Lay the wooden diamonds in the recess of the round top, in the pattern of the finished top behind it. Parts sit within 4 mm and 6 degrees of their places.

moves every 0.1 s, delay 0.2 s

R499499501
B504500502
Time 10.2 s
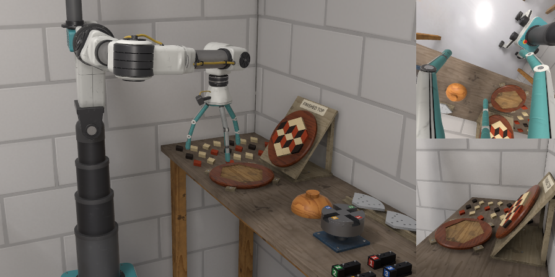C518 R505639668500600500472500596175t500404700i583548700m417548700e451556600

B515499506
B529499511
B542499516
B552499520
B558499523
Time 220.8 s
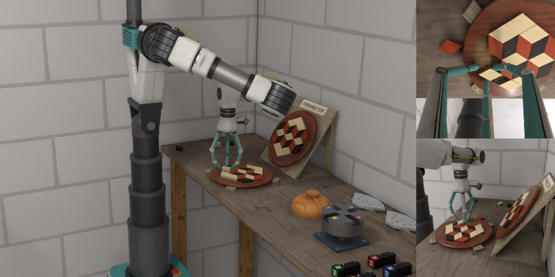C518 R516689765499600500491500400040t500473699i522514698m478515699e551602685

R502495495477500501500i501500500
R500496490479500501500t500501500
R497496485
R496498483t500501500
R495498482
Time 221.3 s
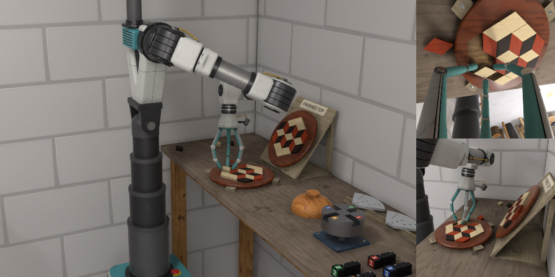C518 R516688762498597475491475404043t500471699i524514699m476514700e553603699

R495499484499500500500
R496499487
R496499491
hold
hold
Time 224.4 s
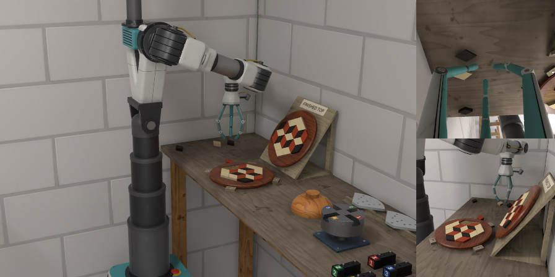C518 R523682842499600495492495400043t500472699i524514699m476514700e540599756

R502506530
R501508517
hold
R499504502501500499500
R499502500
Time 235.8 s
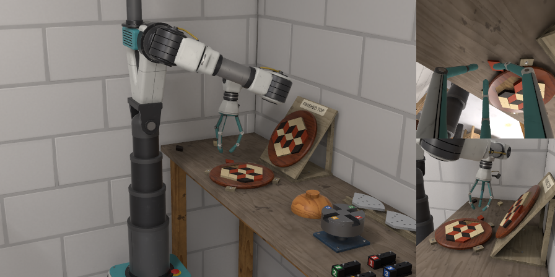C518 R514682798489599489556497417043t500472699i525514699m476514699e553601720

R490499572503520494500
R489499573504520494500
R490499572504521494500
R490499571504520495500
R491499567503519495500
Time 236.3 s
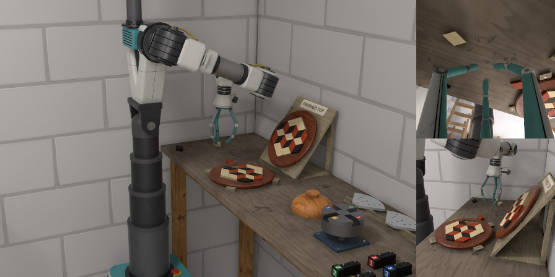C518 R511682827494600495530497405043t500472699i525514699m476514699e545602745

R491501558503516495500
R493503547502513496500
R495505532502509497500
R497507518
R498506507
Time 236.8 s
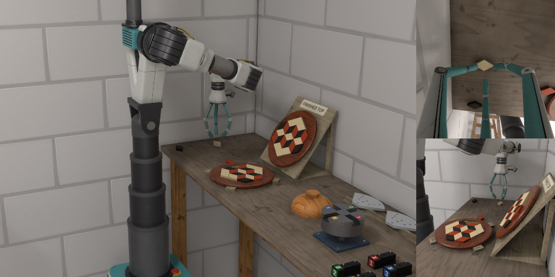C518 R508683852499600499506499400043t500472699i525514699m476514699e532601765

R498504502
R499502500
hold
hold
hold
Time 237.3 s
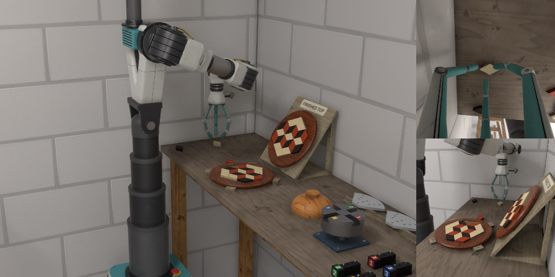C518 R508685855500600500503500400043t500472699i525514699m476514699e529601769

hold
hold
hold
R499499499
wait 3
R500509499
R500518499
R500522499
R500518499
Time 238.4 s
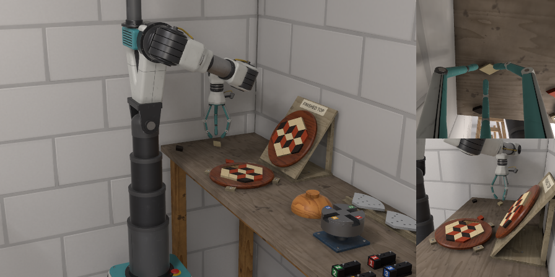C518 R508686855500600500504500400043t500472699i525514699m476514699e529601768

R500511500
hold
hold
R499500500
hold
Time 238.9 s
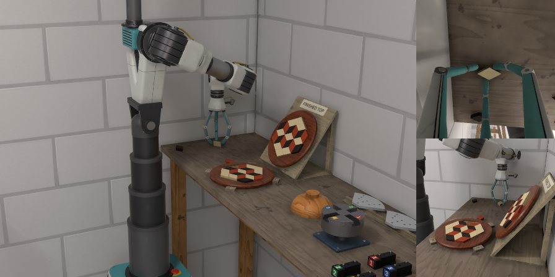C518 R508692854500600500504500400043t500472699i525514699m476514699e527604768

hold
Rt500505500i496498500m504498500
hold
Ri496498500m504498500
Rt500502499i496498499m504498499
Rt500503499i495497499m505497499
Rt500503500i494497499m505497499
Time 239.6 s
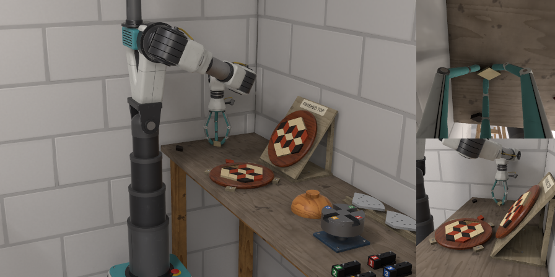C518 R508693854500600500504500400035t500477699i521512699m479512699e527604768

R499496500t500502500i495498499
R499489500t500498501i499501500m501501500
R499480498
R499472496i499502500
R501472484500500498500i498501500
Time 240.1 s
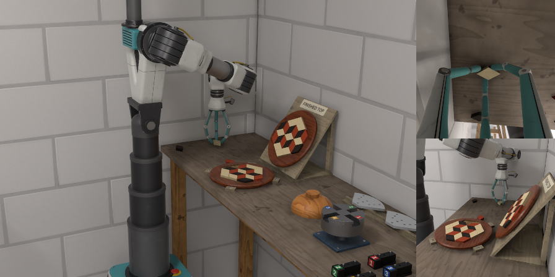C518 R508691854500600500503500400032t500479699i521510699m479511699e527604768

R504478466500501497500m502501500e525496473
R507486449499502496500i497500500
R509492438499503495500
R509495432499503495500
R509497431499503495500m503499500
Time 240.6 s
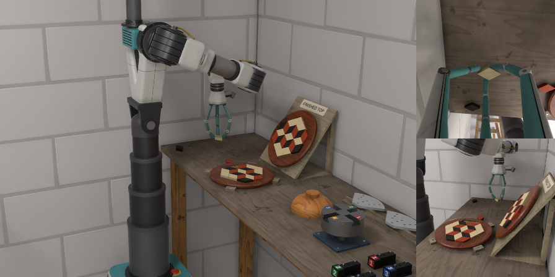C518 R510683843503600500502500400034t500478699i521512700m479512700e535601761

R509498430499503495500i497499499
R509498431499503495500
R508498431499503495500i496499499m503499499
R509498431499503494500m504499499
R509498431499503494500
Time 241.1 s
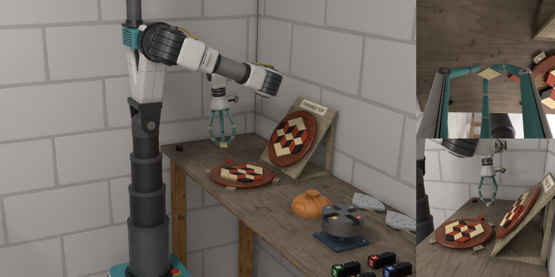C518 R515682816511599500498500400033t500478699i520512700m479512700e548601740

R508498432499503495500m504499498
R508498433499503495500
R508498435499503495500
R507498441499503495500i496499499m504499499
R506500449499502496500
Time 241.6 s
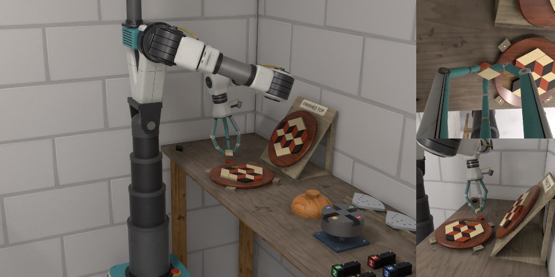C518 R520681788519598500494501400033t500478699i520512700m480511699e555598717

R504502463499502497500m505499499
R502505478499501498500i495499499
R500506489
R500506496
Rm505499500
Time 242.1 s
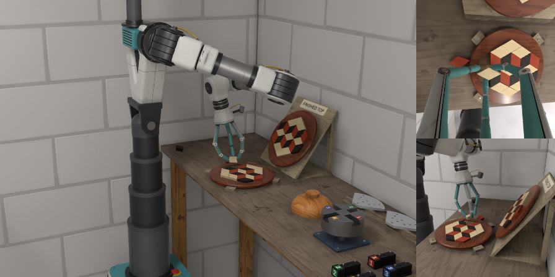C518 R522682771523597499491501400033t500478699i520511700m480511699e556596701

hold
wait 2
R498499501i494499499m506499499
hold
R498501501m506499498
R499503501
